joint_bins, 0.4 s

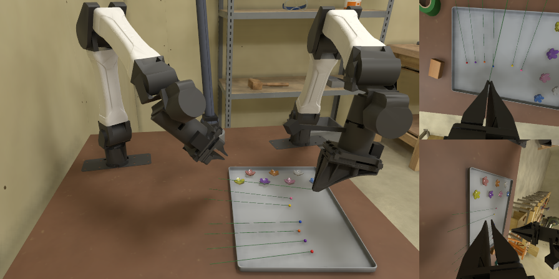R joints 29 -1 121 29 53 33, 287 -35 114, 7 73 -68, -13 69 71, 9. L joints 14 23 85 64 79 86, 434 127 99, 9 -22 -97, -94 30 -16, 4. Camera 881 -198 449, -88 20 -43, 22 98 0

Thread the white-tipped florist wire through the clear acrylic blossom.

128 128 128 128 128 128 30 106 144 88 128 103 67 0
